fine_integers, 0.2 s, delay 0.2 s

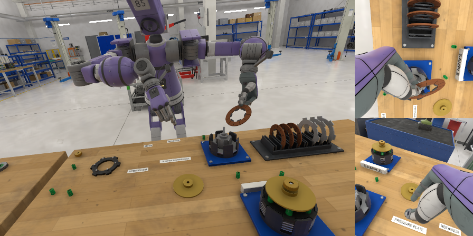R 533 48 169, 0 37 -93, 100 0 0, 9, tips 15 29 124, 15 64 126, 6 44 74, -10 40 66. L 511 313 189, 61 -66 -44, 16 -44 88, 0, tips 15 -39 124, 16 -54 126, 7 -45 64, -10 -42 56. Base. Camera 1115 47 440, -91 2 -41, 7 99 -9
53287,4757,16884,-20083,-20161,-3930,948,1531,2922,12442,1543,6359,12559,627,4381,7433,-1002,4019,6601,51065,31271,18931,19967,5798,5778,0,1500,-3926,12443,1626,-5364,12584,658,-4483,6362,-1002,-4233,5642,0,0,0

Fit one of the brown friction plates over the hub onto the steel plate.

53267,4735,16870,-20089,-20163,-3930,916,1533,2943,12424,1521,6413,12566,619,4389,7472,-1025,4021,6656,50222,28845,17406,16840,6412,6696,0,1799,-5021,12044,1826,-4364,12184,659,-4482,6348,-1002,-4333,5542,-3,15,0
